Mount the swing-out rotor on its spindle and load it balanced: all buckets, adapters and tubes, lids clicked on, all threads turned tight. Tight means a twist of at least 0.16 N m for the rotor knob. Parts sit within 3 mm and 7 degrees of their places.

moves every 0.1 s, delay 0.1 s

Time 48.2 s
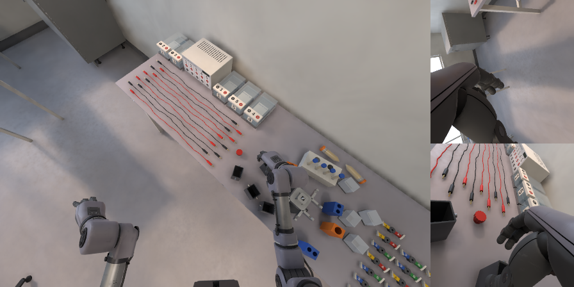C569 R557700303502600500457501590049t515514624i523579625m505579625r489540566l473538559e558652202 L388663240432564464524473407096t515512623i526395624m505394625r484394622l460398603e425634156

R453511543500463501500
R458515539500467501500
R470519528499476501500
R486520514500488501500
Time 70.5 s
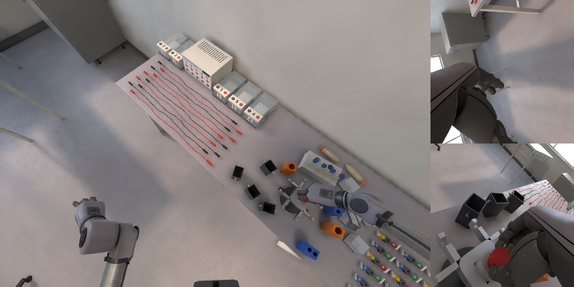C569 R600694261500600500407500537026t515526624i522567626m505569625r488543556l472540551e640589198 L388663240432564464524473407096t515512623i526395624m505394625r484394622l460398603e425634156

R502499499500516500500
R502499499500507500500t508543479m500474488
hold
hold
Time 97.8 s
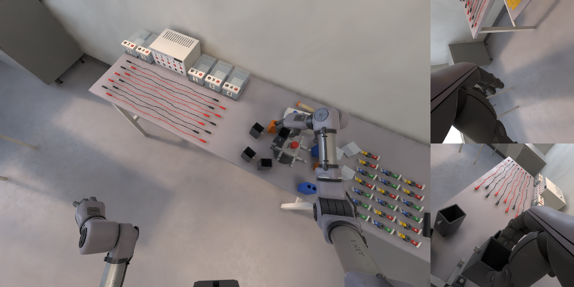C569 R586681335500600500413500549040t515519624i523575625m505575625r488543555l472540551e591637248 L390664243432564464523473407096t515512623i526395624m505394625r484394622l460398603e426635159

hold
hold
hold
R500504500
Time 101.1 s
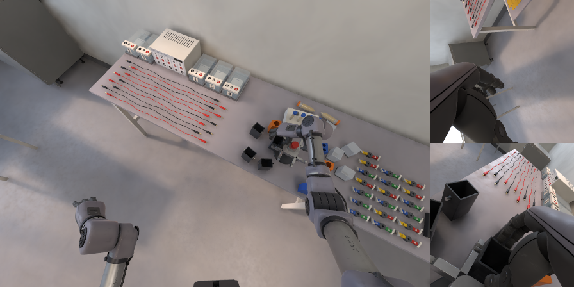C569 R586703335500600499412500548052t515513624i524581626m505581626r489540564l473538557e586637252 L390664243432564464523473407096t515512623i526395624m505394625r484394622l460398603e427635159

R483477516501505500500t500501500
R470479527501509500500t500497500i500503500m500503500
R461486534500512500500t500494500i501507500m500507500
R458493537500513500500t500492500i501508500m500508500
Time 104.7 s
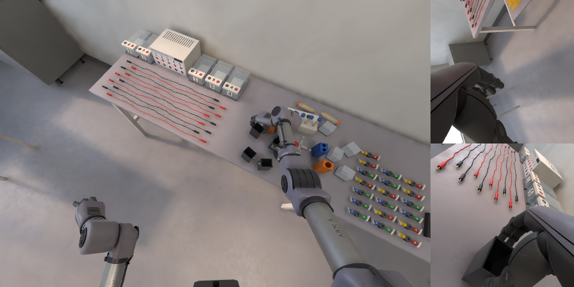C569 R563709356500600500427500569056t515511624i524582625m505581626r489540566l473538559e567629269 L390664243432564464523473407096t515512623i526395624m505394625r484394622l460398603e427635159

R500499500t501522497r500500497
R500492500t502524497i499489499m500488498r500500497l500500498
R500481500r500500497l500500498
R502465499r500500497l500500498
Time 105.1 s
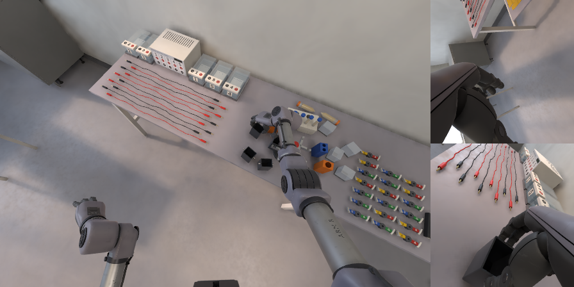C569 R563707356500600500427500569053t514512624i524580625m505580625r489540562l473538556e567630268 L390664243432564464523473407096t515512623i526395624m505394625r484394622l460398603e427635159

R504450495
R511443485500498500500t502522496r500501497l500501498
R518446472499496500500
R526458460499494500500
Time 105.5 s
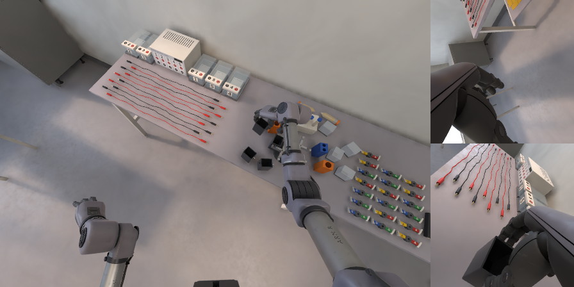C569 R565689353500600501427499568052t514513625i524580625m505580625r489540559l473538554e570636259 L390664243432564464523473407096t515512623i526395624m505394625r484394622l460398603e426635159

R532468451499492500500r500501498l500501498
R535477446499492501500
R536481445499492501500
R537485444499492501500
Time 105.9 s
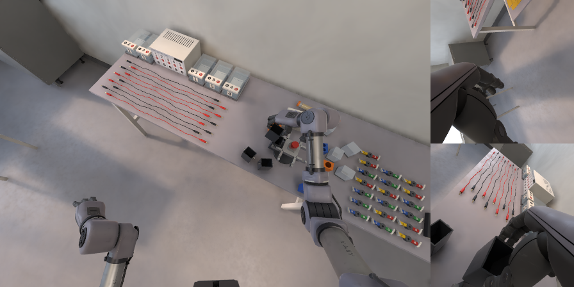C569 R577675334501600501421500561052t514513624i524580625m505580625r488542556l472540551e586641243 L390664243432564464523473407096t515512623i526395624m505394625r484394622l460398603e426635159

R535492447499492501500
R528511455499493501500
R520529468499495501500
R510533483499497501500
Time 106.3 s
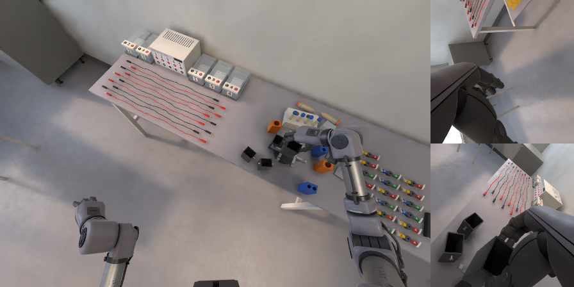C569 R590673313501600500415500552052t514513624i524580625m505580625r488542556l472540551e611634223 L391664243432564464523473407096t515512623i526395624m505394625r484394622l460398603e426635159

R505524494
R501512499
R501504500
hold
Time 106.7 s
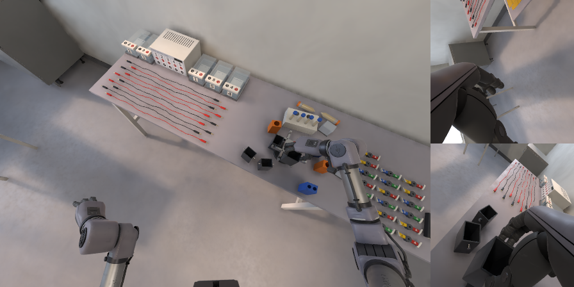C569 R593683308500600500413500550052t514513624i524580625m505580625r488542556l472540551e612634218 L390664243432564464523473407096t515512623i526395624m505394625r484394622l460398603e427635159

hold
R500500500
hold
R500502500500500499500
R500505500499499498500
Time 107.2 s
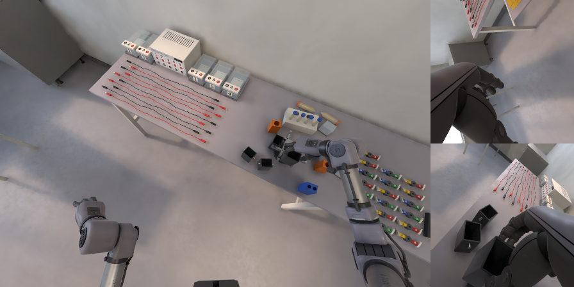C569 R593683308500600500413500550052t514513624i524580625m505580625r488542556l472540551e612635219 L390664243432564464523473407096t515512623i526395624m505394625r484394622l460398603e427635159

R500509500
R500513501
R500520501
R500528500
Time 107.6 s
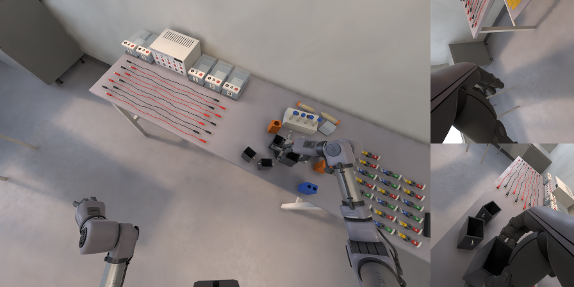C569 R593688308501600499413502549052t514513624i524580625m505580625r488542556l472540551e609636219 L390664243432564464523473407096t515512623i526395624m505394625r484394622l460398603e427635159

R500530500
R500525500
R500519500t503522497r500501500l500501500
R500515500
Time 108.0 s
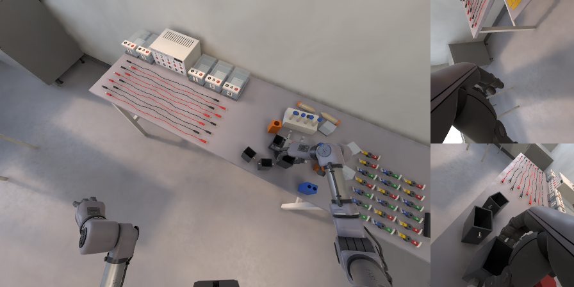C569 R593700308501600499413502549052t514513624i524580625m505580625r488542556l472540551e603640221 L390664243432564464523473407096t515512623i526395624m505394625r484394622l460398603e427635159

R500510500
hold
hold
hold
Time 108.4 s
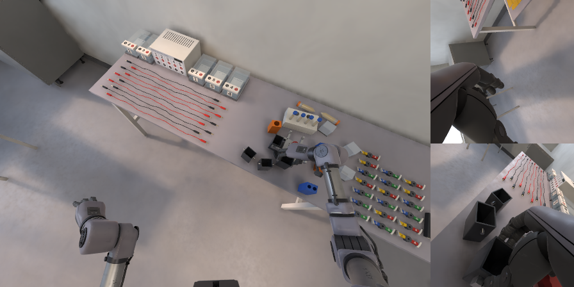C569 R593703309501600499413502549052t515512625i524580625m505580625r488543556l472541551e601641222 L390664243432564464523473407096t515512623i526395624m505394625r484394622l460398603e427635159

hold
Rt501512499i500495500m500494499
Rt500501500i500499500m500499500
Rt500499500i500501500m500501500
R500501500
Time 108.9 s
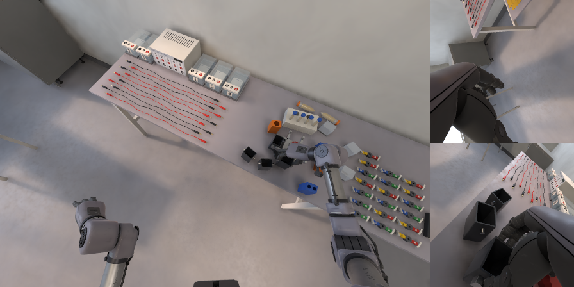C569 R593703308501600499413502549055t515511625i524581625m505580625r488543556l472541551e601641222 L390664243432564464523473407096t515512623i526395624m505394625r484394622l460398603e427635159

Rt501500500i500501500m500501500
R500501500t500499500i500501500m500502500
Rt500495500i501505500m500506501
Ri501507500m500507501r500498505l500498504
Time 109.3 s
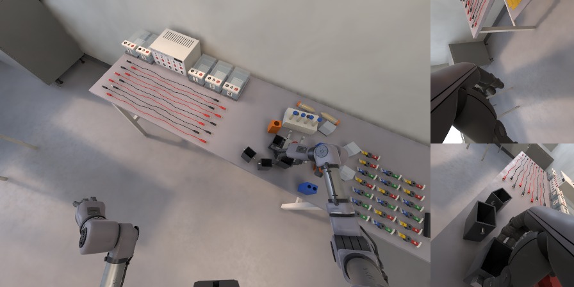C569 R593703308501600499413502549057t515509625i524582625m505582625r488543556l472541551e601641222 L390664243432564464523473407096t515512623i526395624m505394625r484394622l460398603e427635159

Rt500498500i501507500m500507501r500497506l500499504
Ri500502500m500507501r500498507l500499504
R499498500i500499500r500499505l500499504
R498492500i500498500m500505500r500500504l500499504
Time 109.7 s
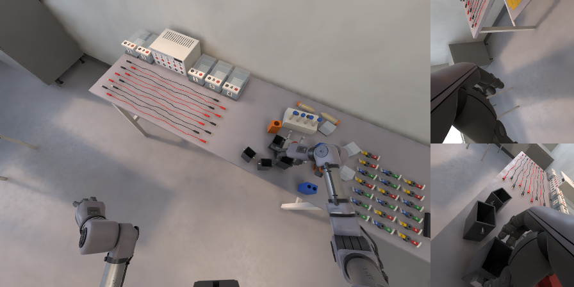C569 R593703309501600499413502549066t515506625i524589625m505587625r489540563l473539555e601641222 L390664243432564464523473407096t515512623i526395624m505394625r484394622l460398603e426635159

R491485502500502500500t500497500i500502500m500505500l500499503
R478481506500504500500m500501500
R462485509500506500500m500499500
R449494512500508501500
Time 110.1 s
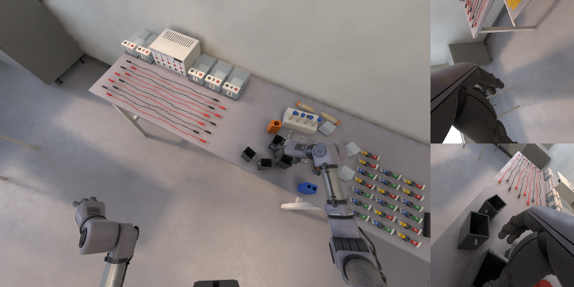C569 R587697310502600499415502552072t515504625i524590625m505592626r489540566l473538559e600642221 L390664243432564464523473407096t515512623i526395624m505394625r484394622l460398603e426635159

R442500514500510501500
R441502514501510501500
R443502514501509500500
R448503512501508500500
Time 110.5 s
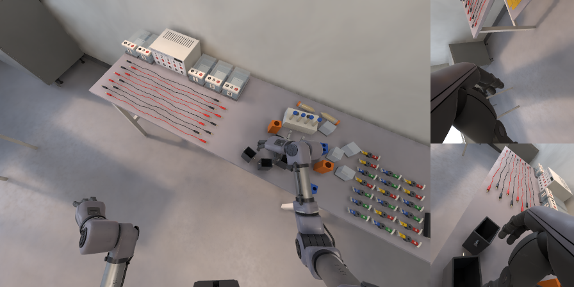C569 R564696316500600500422500563071t515504625i524590625m505590625r489540566l473538559e579650223 L390664243431563464523473407096t515512623i526395624m505394625r484394622l460398603e427635159

R458502510500507500500
R473501507500505500500
R486500504
R495501501
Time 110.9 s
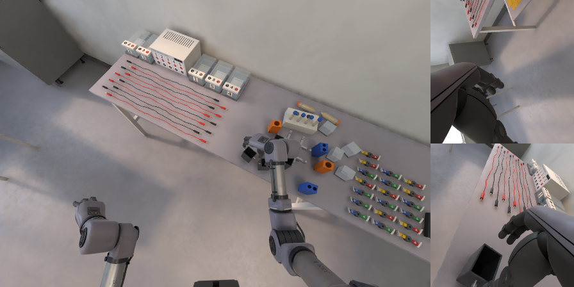C569 R549697320500600499428500570071t515504625i524590625m505590625r489540566l473538559e559651225 L390664243432564464523473407096t515512623i526395624m505394625r484394622l460398603e427635159

hold
hold
R500500500
hold
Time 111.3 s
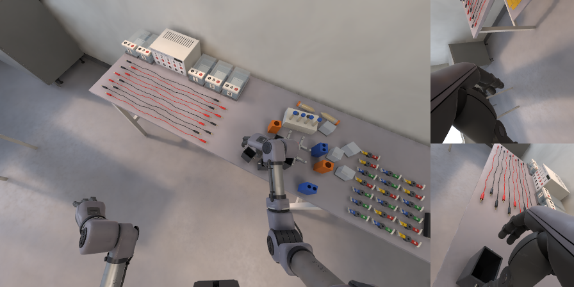C569 R548697320500600500428500570071t515504625i524590625m505590625r489540566l473538559e557651226 L390664243432564464523473407096t515512623i526395624m505394625r484394622l460398603e427635159

hold
hold
R499499501
hold
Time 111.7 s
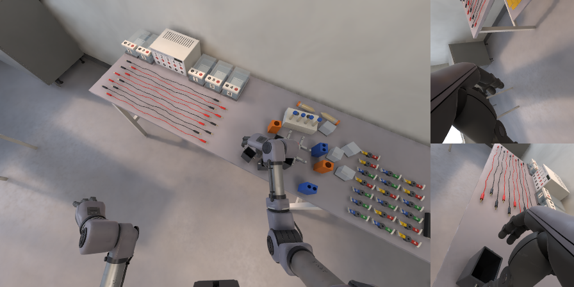C569 R548697320500600500428500570071t515504625i524590625m505590625r489540566l473538559e557651226 L390664243432564464523473407096t515512623i526395624m505394625r484394622l460398603e427635159

R500500500
hold
hold
hold
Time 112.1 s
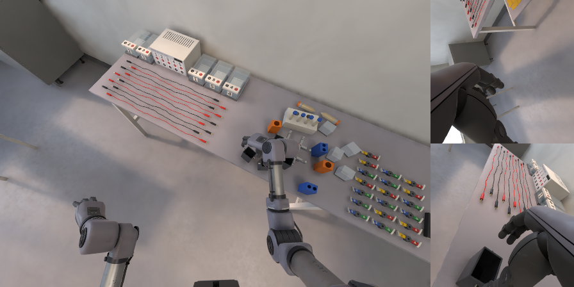C569 R548697320500600500428500570071t515504625i524590625m505590625r489540566l473538559e557651226 L390664243432564464523473407096t515512623i526395624m505394625r484394622l460398603e426635159

hold
hold
hold
hold
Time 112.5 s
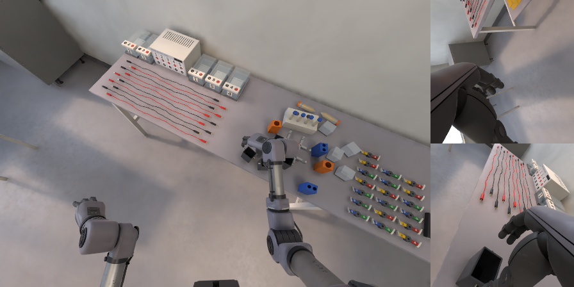C569 R548697320500600500428500570071t515504625i524590625m505590625r489540566l473538559e557651226 L390664243432564464523473407096t515512623i526395624m505394625r484394622l460398603e426635159

hold
hold
R500505500
R500511500
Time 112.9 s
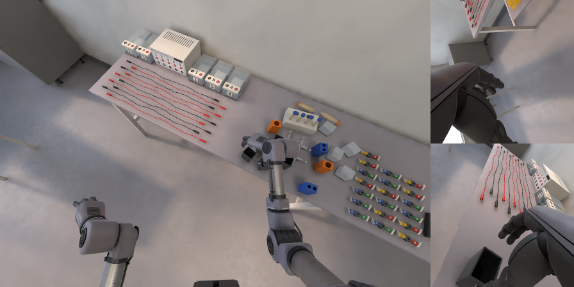C569 R548697320500600500428500570071t515504625i524590625m505590625r489540566l473538559e557651226 L390664243432564464523473407096t515512623i526395624m505394625r484394622l460398603e427635159

R500519500
R500524500
R501522500501500500500
R501515500i500498500m500498500
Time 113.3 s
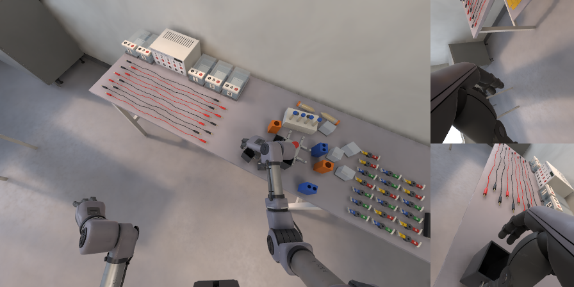C569 R548706320500600500428500570071t515504625i524590625m505590625r489540566l473538559e557651226 L390664243432564464523473407096t515512623i526395624m505394625r484394622l460398603e427635159

R501508500t500504500i500495500m500495500
Rm500495500
Ri500495500m500495500
Rt500503500i500495500m500495500
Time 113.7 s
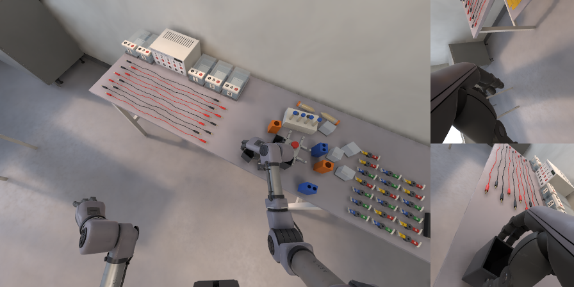C569 R548708320500600500428500570064t515507625i524586625m505586625r489540566l473538559e558651226 L390664243432564464523473407096t515512623i526395624m505394625r484394622l460398603e427635159

Rt500504500i500495500m500495500
Ri500495500m500495500
Rt500504500i500495500m500495500
Rt500502500i500499500m500498500
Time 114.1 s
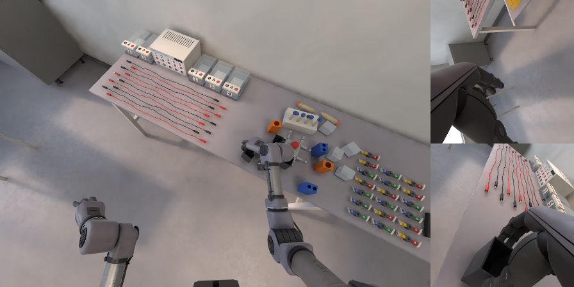C569 R548708320500600500428500570056t515509625i524580625m505580626r489540566l473538559e558651226 L390664243432564464523473407096t515512623i526395624m505394625r484394622l460398603e427635159

Rt501511499i500496500m500496499r500500498l500500499
Rt501520498i499492499m500492498r500500497l500500497
Rt501522497i499490499m500490497r500500497
R500499500t501523496i499487498m500487497r500500497l500500498
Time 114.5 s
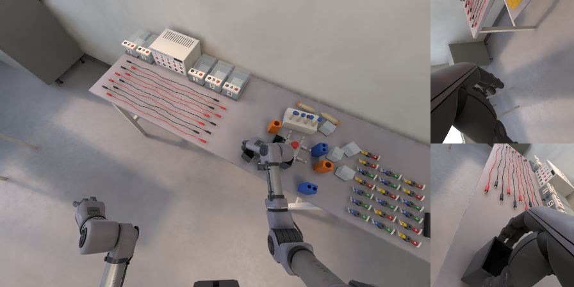C569 R548708320500600500428500570053t515511625i523580625m505580626r489540563l473538557e558651226 L390664243432564464523473407096t515512623i526395624m505394625r484394622l460398603e427635159

R500493500r500500497l500500498
R500483500r500500497l500500498
R503467500500502501500m500488497r500501497l500500498
R508454500500504501500
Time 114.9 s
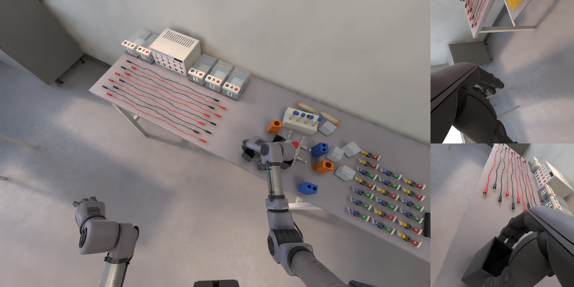C569 R548704320500600500428500570052t515511624i523579625m505579625r489540560l473538555e558651225 L390664243432564464523473407096t515512623i526395624m505394625r484394622l460398603e427635159

R520448499500510500500r500501498l500501498
R532450499499517500500
R545458498499524500500r500501498l500501498
R555467498500529500500
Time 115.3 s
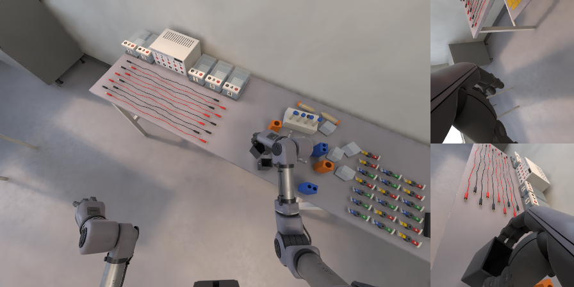C569 R558683319499600500443499582052t515511624i523579625m505579625r488541557l473539552e563652223 L390664243432564464523473407096t515512623i526395624m505394625r484394622l460398603e426635159

R559475497500531500500
R559477497500531500500r500501499l500501499
R559477497500531500500
R561477497500533500500
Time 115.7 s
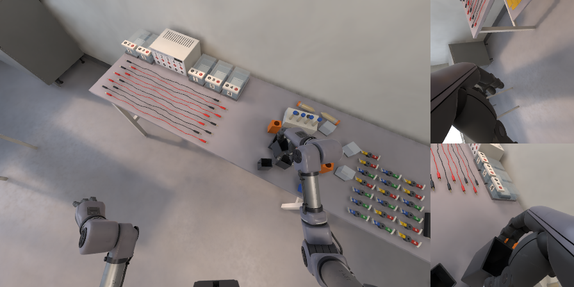C569 R582672318500600500483499598052t515511624i523579625m505579625r488543556l472540551e582649218 L390664243432564464523473407096t515512623i526395624m505394625r484394622l460398603e426635159

R561477497500533500500
R559482497500532500500
R557497498500530499500
R551516498500527499500
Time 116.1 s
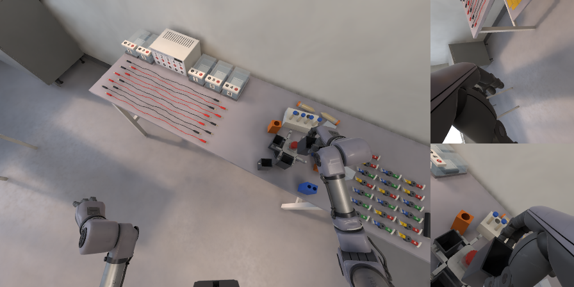C569 R607664316499600501528499596052t515511624i523579625m505579625r488543555l472540551e604640214 L390664243432564464523473407096t515512623i526395624m505394625r484394622l460398603e426635159

R534536498500519500500
R515546499500509500500
R503540499
R500527500
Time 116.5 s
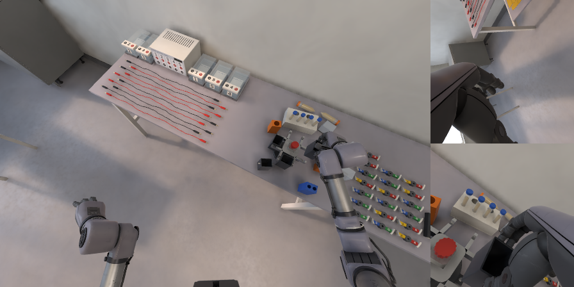C569 R620679316500600501550500587052t514511624i523579625m505579625r488543555l472540551e605640213 L390664243432564464523473407096t515512623i526395624m505394625r484394622l460398603e426635159

R500512500t503523497
hold
R499500500
hold
